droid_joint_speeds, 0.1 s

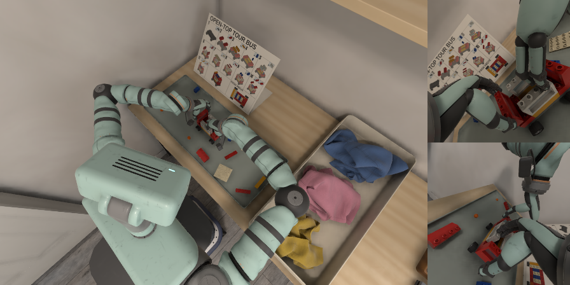R joints 105 27 -79 88 113 -56 6, 469 147 107, 0 0 -100, 2 100 0, 70, tips 13 -3 104, 20 80 105, 5 80 106. L joints 53 82 -35 131 81 -89 90, 497 262 100, 1 0 -100, -100 2 -1, 58, tips 13 -3 104, 20 -73 105, 5 -74 105. Torso joints 153. Base. Camera 227 -146 897, 24 31 -92, 72 -69 -4

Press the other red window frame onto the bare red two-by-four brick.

[0.00, 0.00, 0.00, 0.00, 0.00, 0.00, 0.00, 0.13, 0.000, 0.000, 0.000, 0.000, 0.000, 0.000, 0.000, 0.000, 0.000, -0.06, 0.00, 0.02, -0.04, -0.03, 0.12, -0.11, 0.46, 0.000, 0.000, 0.000, 0.000, 0.000, 0.000, 0.000, 0.000, 0.000, 0.000, 0.000, 0.000, 0.00]
